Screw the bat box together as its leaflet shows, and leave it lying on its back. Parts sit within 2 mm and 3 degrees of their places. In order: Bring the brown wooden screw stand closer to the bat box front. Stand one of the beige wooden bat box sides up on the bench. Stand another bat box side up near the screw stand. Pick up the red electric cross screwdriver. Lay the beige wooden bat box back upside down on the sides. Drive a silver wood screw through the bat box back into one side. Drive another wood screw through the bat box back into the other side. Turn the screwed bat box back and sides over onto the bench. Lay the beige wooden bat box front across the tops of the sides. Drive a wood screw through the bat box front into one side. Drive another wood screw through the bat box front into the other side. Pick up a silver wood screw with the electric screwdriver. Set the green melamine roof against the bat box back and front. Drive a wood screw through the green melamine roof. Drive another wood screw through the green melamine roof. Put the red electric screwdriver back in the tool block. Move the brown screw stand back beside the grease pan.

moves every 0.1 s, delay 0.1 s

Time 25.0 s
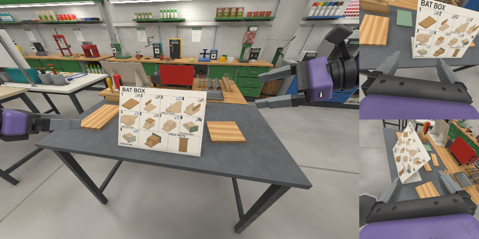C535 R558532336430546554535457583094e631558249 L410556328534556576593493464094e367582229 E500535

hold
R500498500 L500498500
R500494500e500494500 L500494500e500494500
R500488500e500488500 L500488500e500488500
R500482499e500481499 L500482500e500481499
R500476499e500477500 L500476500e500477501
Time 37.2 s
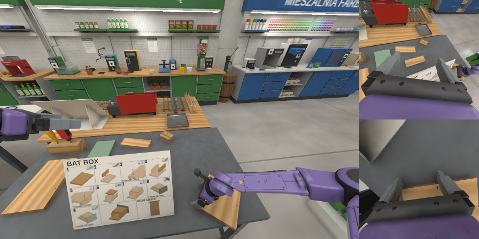C535 R525663314464592517542500591090e617575281 L410556328534556576593493464094e367582229 E500535

R535500462499481500500
R536500464500481500500
R538501467500481499500
R540501469499482499500
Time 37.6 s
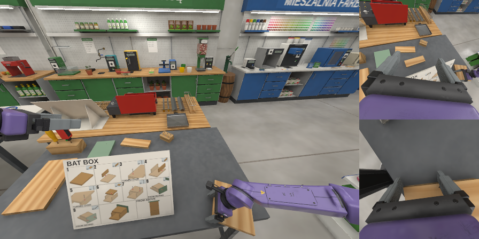C535 R538662302461592509519499598090e627574266 L410556328534556576593493464094e367582229 E500535

R543501472499482499500
R544500474499482500500
R544500477499482500500
R542501480499484500500
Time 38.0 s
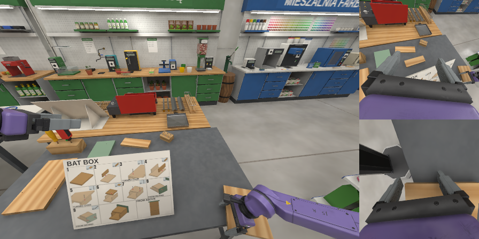C535 R553662292460592499497499600090e634580243 L410555328534555576593493464094e367582229 E500535

R530501487499489499500
R517502493e500504485
hold
R502501501499500499500
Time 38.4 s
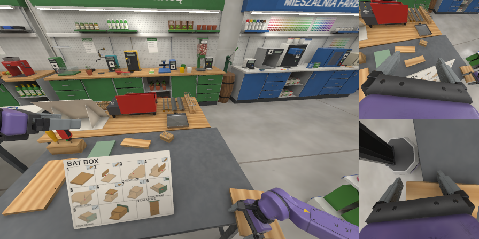C535 R560663289461592495487499599090e635583233 L410556328534555576593493464094e367582229 E500535

hold
hold
hold
R498483499
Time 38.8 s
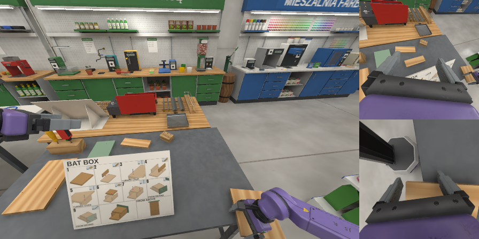C535 R560663289461592495487500599090e635583234 L410556328534556576593493464094e367582229 E500535

R495469499
R495469499
R497484499
hold
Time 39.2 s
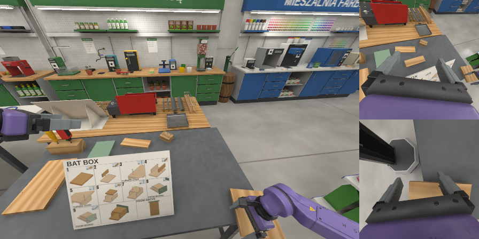C535 R559654289461592495487500599090e635584230 L410556328534555576593493464094e367582229 E500535

hold
R500500501
hold
hold
